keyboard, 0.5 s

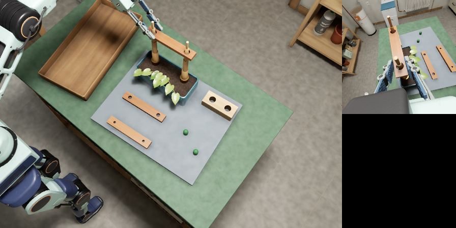R -62 961 731, 59 69 -42, -57 -1 -82, 35. Base. Camera 1276, 0 93 38, 100 0 0

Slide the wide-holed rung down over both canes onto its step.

> f28 x35
